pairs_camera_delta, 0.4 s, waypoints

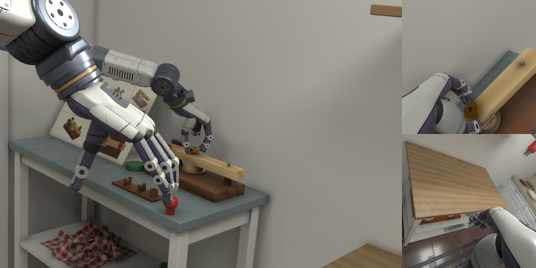R -102 67 718, -8 97 24, 100 8 3, 96, tips 15 -12 123, 21 106 124, 4 106 125, -13 107 122, -28 104 102. L -17 39 1594, -8 97 24, -84 6 -54, 35, tips 15 -22 124, 23 -72 125, 6 -72 125, -10 -40 63, -22 -40 57. Base. Camera 1409, 8 -97 -24

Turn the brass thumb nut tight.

R: position x=+0 y=+0 z=+0 | L: position x=+0 y=+0 z=+2 rotation rx=+4.5 ry=-49.2 rz=-12.4 grip=+1 thumb thumb_x=+0 thumb_y=+0 thumb_z=+0 index index_x=+0 index_y=+0 index_z=+0 middle middle_x=+0 middle_y=+1 middle_z=+0 ring ring_x=+0 ring_y=+0 ring_z=+2 little little_x=+0 little_y=+0 little_z=+1 | base forward=+0 left=+0 turn_left=+0.0
